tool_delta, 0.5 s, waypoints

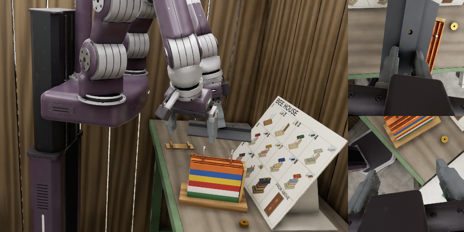R 71 292 790, 20 89 42, 91 -1 -42, 94. L 166 326 985, 32 95 -3, -8 -1 -100, 25. Base. Camera 555, 3 31 95, 100 -9 0

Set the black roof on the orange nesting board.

R500500500 L497560512502499500475 B500500500
